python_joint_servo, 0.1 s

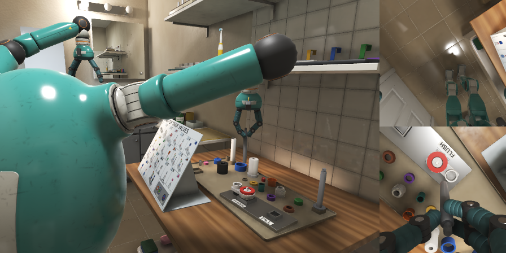R joints 82 121 -73 110 109 -81 -79, 317 -527 266, 10 -1 -99, 5 100 -1, 2, tips 0 -9 145, 12 9 146, -12 11 146. L joints 116 56 -66 71 -72 116 -43, 490 191 443, 0 0 -100, 0 -100 0, 126, tips 0 75 145, 12 -74 147, -12 -74 147. Torso joints 480. Base. Camera -545 -446 463, 97 14 -21, 15 -99 1
right.servo_j([1.434, 2.118, -1.281, 1.921, 1.905, -1.421, -1.373])
right.gripper.move(0.002)
right.move_thumb(0.000, -0.009, 0.145)
right.move_index(0.012, 0.009, 0.146)
right.move_middle(-0.012, 0.011, 0.146)
left.servo_j([2.026, 0.970, -1.155, 1.238, -1.260, 2.016, -0.753])
left.gripper.move(0.126)
left.move_thumb(0.000, 0.075, 0.145)
left.move_index(0.012, -0.074, 0.147)
left.move_middle(-0.012, -0.074, 0.147)
torso.move(0.480)
base.move(0.000, 0.000, 0.000)

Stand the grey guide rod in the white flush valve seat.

right.servo_j([1.435, 2.105, -1.274, 1.919, 1.899, -1.429, -1.361])
right.gripper.move(0.000)
right.move_thumb(0.000, -0.001, 0.141)
right.move_index(0.012, 0.002, 0.143)
right.move_middle(-0.012, 0.004, 0.143)
left.servo_j([2.021, 0.970, -1.157, 1.225, -1.265, 2.013, -0.769])
base.move(-0.024, -0.017, -0.035)
